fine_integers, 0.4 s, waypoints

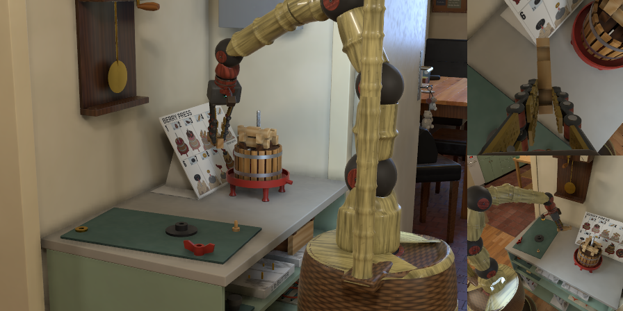R 586 -172 254, 28 -24 -93, -66 -75 -1, 19. Base. Camera -570 1663 715, 50 -83 -24, -86 -52 0
58600,-17174,25402,27772,-10489,5391,1920,0,0,0

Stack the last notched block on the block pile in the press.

50699,-29670,28621,29622,-5804,5700,39,6,6,1
